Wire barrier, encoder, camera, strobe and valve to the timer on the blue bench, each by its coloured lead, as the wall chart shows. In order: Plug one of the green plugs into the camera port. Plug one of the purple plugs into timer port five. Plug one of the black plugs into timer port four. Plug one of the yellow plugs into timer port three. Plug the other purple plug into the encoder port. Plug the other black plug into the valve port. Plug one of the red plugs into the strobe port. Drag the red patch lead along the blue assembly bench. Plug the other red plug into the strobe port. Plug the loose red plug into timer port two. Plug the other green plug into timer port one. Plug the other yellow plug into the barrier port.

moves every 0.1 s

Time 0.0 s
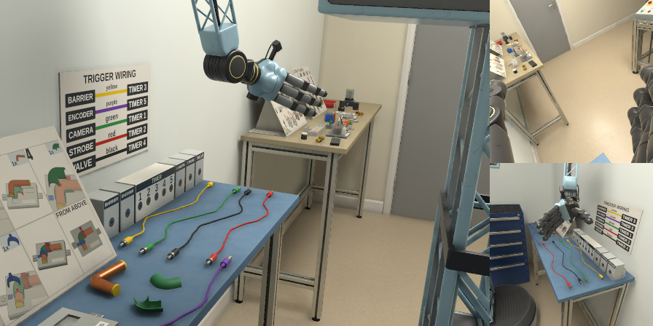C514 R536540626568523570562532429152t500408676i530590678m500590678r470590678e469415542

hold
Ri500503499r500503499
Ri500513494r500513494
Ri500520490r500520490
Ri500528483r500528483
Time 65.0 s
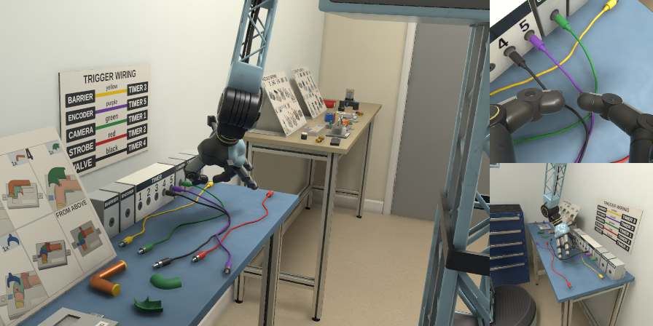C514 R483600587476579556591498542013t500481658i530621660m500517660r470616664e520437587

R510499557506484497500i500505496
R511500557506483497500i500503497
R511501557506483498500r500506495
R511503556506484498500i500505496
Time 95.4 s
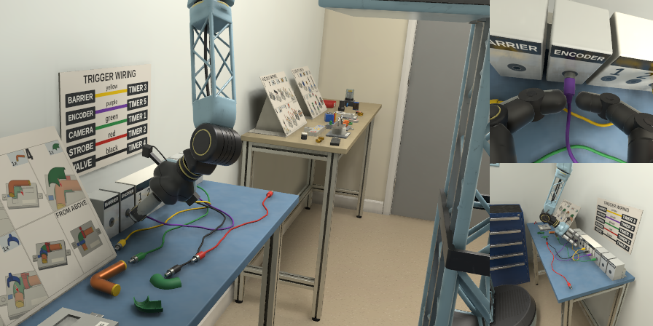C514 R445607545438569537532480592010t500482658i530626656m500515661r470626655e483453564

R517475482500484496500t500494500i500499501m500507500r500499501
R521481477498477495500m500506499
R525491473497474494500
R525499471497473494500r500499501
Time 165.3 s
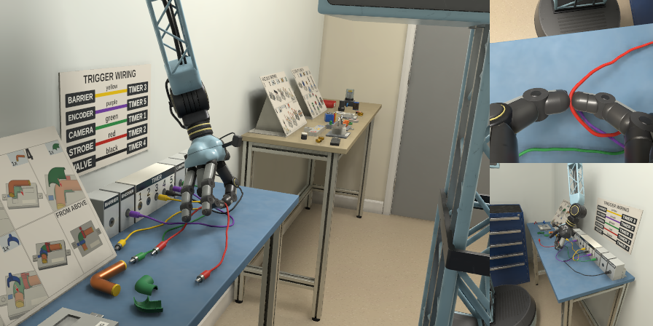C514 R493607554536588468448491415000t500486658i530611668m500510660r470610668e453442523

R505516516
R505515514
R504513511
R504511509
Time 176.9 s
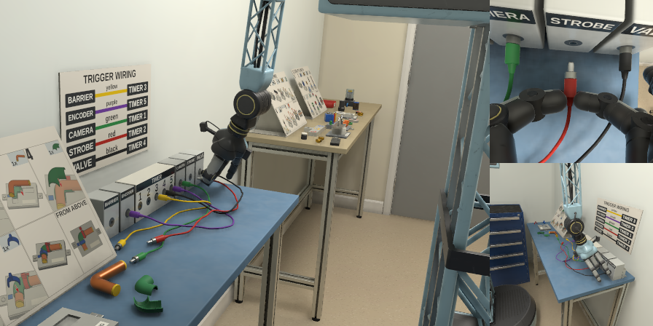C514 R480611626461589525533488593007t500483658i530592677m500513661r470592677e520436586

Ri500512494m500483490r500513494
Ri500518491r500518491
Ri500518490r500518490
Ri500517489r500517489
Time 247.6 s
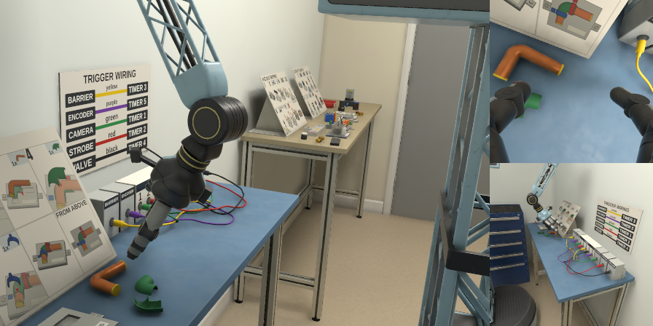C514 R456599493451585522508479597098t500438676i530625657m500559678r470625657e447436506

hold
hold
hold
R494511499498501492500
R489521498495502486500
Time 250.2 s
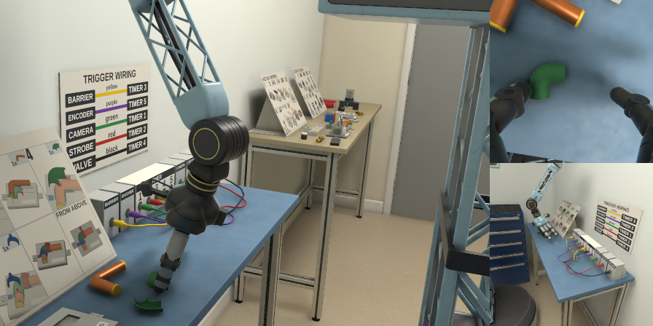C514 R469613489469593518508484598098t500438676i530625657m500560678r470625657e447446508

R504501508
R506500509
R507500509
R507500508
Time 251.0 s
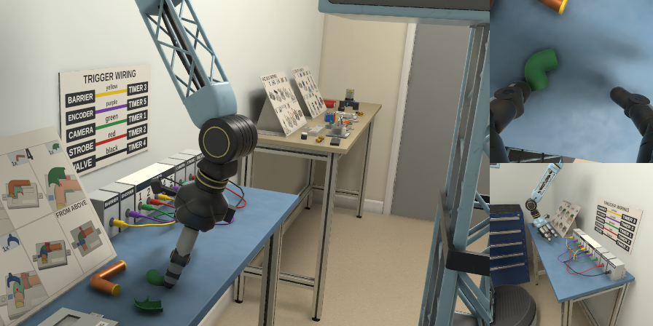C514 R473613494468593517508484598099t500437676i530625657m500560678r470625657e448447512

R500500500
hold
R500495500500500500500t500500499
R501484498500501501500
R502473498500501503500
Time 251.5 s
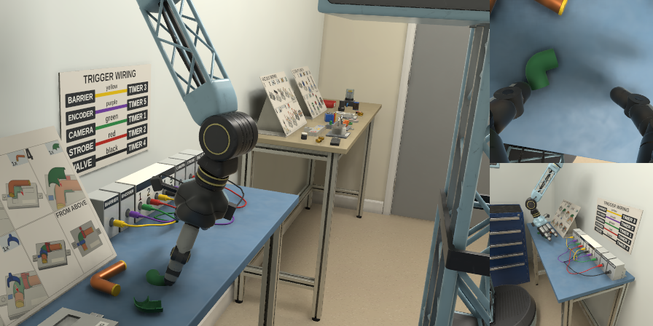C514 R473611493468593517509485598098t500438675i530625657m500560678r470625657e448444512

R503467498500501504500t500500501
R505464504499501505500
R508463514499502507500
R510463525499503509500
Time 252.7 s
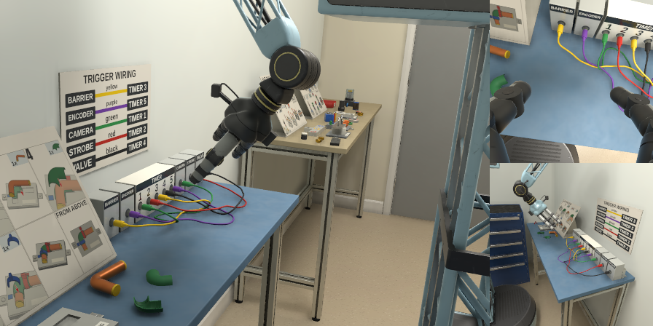C514 R485571528440577520523493597098t500438676i530625657m500560678r470625657e475421552

R517483549500504511500
R516487549500504511500e540498535
R515490547501503510500
R514492544501503509500
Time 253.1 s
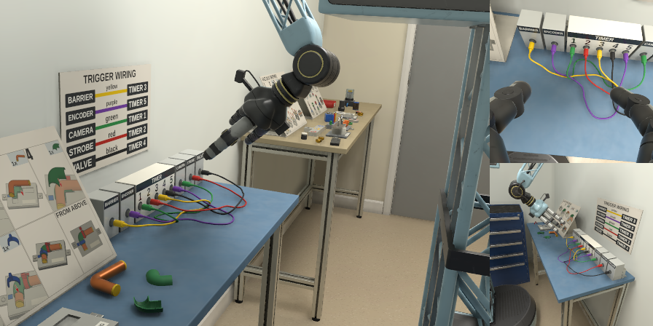C514 R491565547430568523528497596098t500438676i530625657m500560678r470625657e491418566

R514493542501503509500
R513493540501503509500e530501521
R512494537501503508500e526501517
R508495527501503506500e519501512
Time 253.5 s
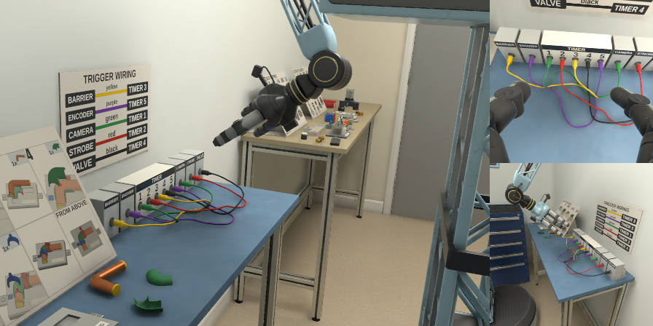C514 R496562563424560526532500595098t500438676i530625657m500560678r470625657e503418575

R505497514
hold
hold
hold
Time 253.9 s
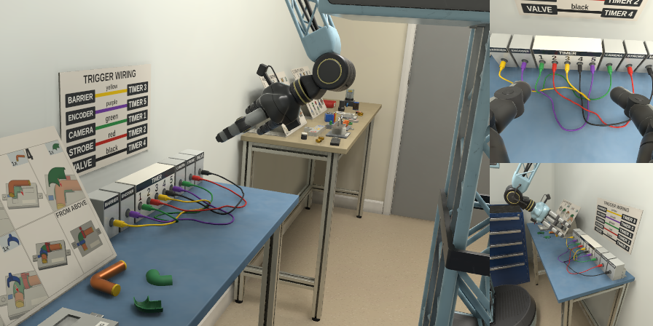C514 R497562567423557528534500594098t500438676i530625657m500560678r470625657e506418576

R500500500
hold
hold
hold
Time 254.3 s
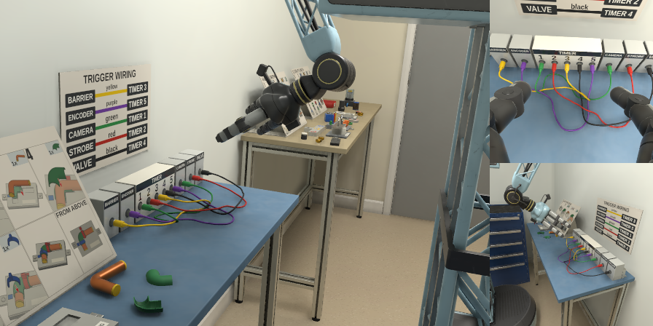C514 R497562567423557528534500594098t500438676i530625657m500560678r470625657e506418576

hold
hold
hold
hold
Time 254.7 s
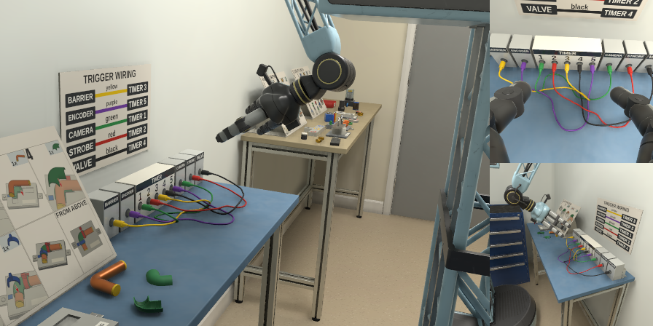C514 R497562567423557528534500594098t500438676i530625657m500560678r470625657e506418576

done
